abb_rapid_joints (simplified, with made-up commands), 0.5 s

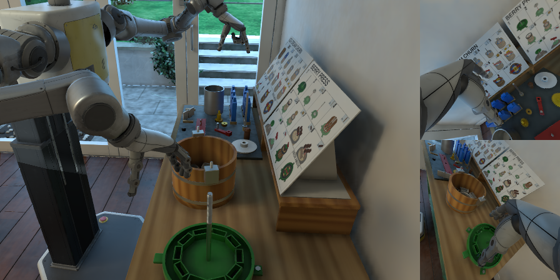R joints -10 88 11 131 97 -56 -11, 462 -408 1055, 0 0 -100, 68 73 0, 104, tips 9 -10 133, 25 112 135, 6 113 135, -11 113 131. L joints 32 71 -8 132 64 -94 50, 561 373 1160, 0 0 -100, -100 0 0, 73, tips 9 10 133, 17 -112 134, 6 -47 81, -11 -43 72. Torso joints 774. Base. Camera 653 -925 1463, -12 86 -50, 99 15 2
T_ROB_R: MoveAbsJ [-9.9,88.0,11.4,130.8,96.7,-56.0,-11.2], v10, fine, tool0;
T_ROB_R: g_MoveTo 103.7;
T_ROB_R: Set_thumb [8.7,-10.1,133.0];
T_ROB_R: Set_index [24.9,112.3,134.9];
T_ROB_R: Set_middle [6.5,112.7,135.3];
T_ROB_R: Set_ring [-11.4,113.2,131.3];
T_ROB_L: MoveAbsJ [32.2,71.1,-8.5,131.6,63.8,-94.2,50.3], v10, fine, tool0;
T_ROB_L: g_MoveTo 73.3;
T_ROB_L: Set_thumb [8.7,10.1,133.0];
T_ROB_L: Set_index [16.7,-112.2,134.1];
T_ROB_L: Set_middle [6.5,-46.5,80.7];
T_ROB_L: Set_ring [-10.8,-43.2,71.6];
Set_torso [774.4];
Set_base [0.0,0.0,0.0];

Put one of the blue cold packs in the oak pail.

T_ROB_R: MoveAbsJ [-10.0,88.1,11.6,131.0,96.7,-56.0,-11.1], v10, fine, tool0;
T_ROB_R: Set_thumb [8.8,-9.9,133.1];
T_ROB_R: Set_index [24.9,112.2,134.9];
T_ROB_R: Set_middle [6.5,112.7,135.4];
T_ROB_R: Set_ring [-11.4,113.0,131.4];
T_ROB_L: MoveAbsJ [28.3,70.8,-6.3,129.8,66.7,-88.4,39.4], v40, fine, tool0;
T_ROB_L: g_MoveTo 58.3;
T_ROB_L: Set_thumb [10.3,-0.4,134.1];
T_ROB_L: Set_index [16.2,-98.5,135.8];
T_ROB_L: Set_middle [6.4,-46.5,80.6];
T_ROB_L: Set_ring [-10.5,-43.0,72.2];
